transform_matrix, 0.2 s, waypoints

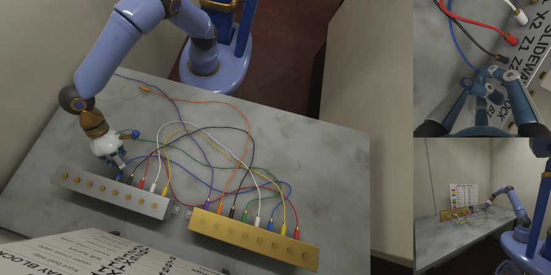R 657 -93 59, 40 29 -87, 92 -12 38, 11, tips 0 28 100, 7 0 142, -5 0 142. Base. Camera 701 199 676, -34 -9 -94, -30 96 2
matrix: -0.004 0.918 0.398 0.657 0.950 -0.120 0.287 -0.093 0.311 0.379 -0.871 0.059; gripper: 0.011; thumb: 0.000 0.028 0.100; index: 0.007 0.000 0.142; middle: -0.005 0.000 0.142
base: 0.000 0.000 0.000

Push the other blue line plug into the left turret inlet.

matrix: -0.004 0.918 0.396 0.663 0.950 -0.119 0.288 -0.093 0.312 0.377 -0.872 0.059; gripper: 0.013; thumb: 0.000 0.028 0.102; index: -0.005 -0.003 0.134; middle: 0.007 -0.006 0.134
